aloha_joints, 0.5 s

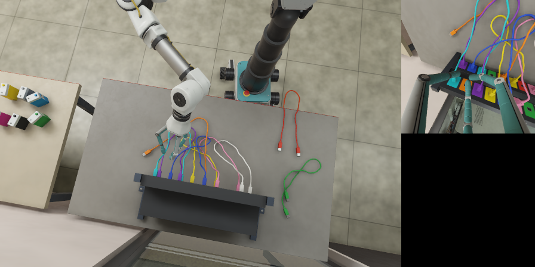R joints 35 72 -55 119 34 -69 -16, 595 -453 204, 54 -23 -81, 38 92 0, 18, tips 0 -29 200, 7 5 200, -8 4 200. Torso joints 542. Base. Camera 712 -332 1218, -20 -1 -98, -3 100 0
[0.618, 1.264, -0.954, 2.070, 0.585, -1.206, -0.274, 0.10, 0.000, -0.029, 0.200, 0.007, 0.005, 0.200, -0.008, 0.004, 0.200, 0.542, 0.000, 0.000, 0.000]

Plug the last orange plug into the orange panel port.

[0.521, 1.303, -0.958, 1.908, 0.533, -1.137, -0.114, 0.11, 0.000, -0.030, 0.200, 0.007, 0.004, 0.200, -0.008, 0.004, 0.200, 0.542, 0.000, 0.000, 0.000]
